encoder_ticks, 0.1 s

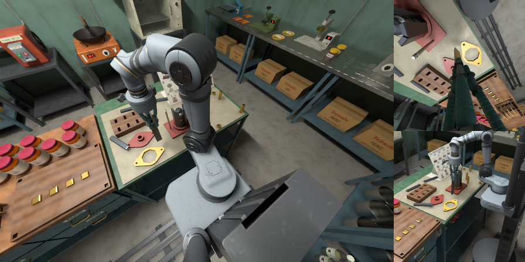R joints 10 -38 -2 118 -20 74 95, 440 94 224, 2 2 -100, -100 -4 -2, 20. Torso joints 724. Base. Camera -1 129 746, 46 -31 -83, -56 -83 0
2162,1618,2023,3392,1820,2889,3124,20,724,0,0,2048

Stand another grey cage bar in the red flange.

2233,1637,1995,3402,1807,2917,3037,9,724,0,0,2048
